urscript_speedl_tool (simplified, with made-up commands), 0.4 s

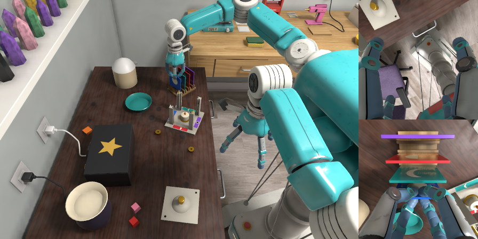R -12 669 890, 0 100 0, -7 0 -100, 5, tips 0 -10 123, 9 0 123, 0 9 123, -9 0 123. L 192 531 404, 0 100 0, -29 0 96, 126, tips 0 73 123, 73 0 123, 0 -73 123, -73 0 123. Camera 775, 1 73 68, 100 -1 0

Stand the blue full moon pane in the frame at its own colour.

right: speedl(in_tool([0.000, 0.004, -0.082, 0.00, -0.02, -0.22]), a=5)
right: rq_move(255)
right: set_thumb([0.000, 0.014, -0.010])
right: set_index([-0.020, 0.000, -0.015])
right: set_middle([0.000, -0.020, -0.015])
right: set_ring([0.020, 0.000, -0.018])
left: speedl(in_tool([0.000, 0.000, 0.000, 0.00, 0.00, 0.00]), a=5)
left: rq_move(0)
left: set_thumb([0.000, 0.000, 0.000])
left: set_index([0.000, 0.000, 0.000])
left: set_middle([0.000, 0.000, 0.000])
left: set_ring([0.000, 0.000, 0.000])
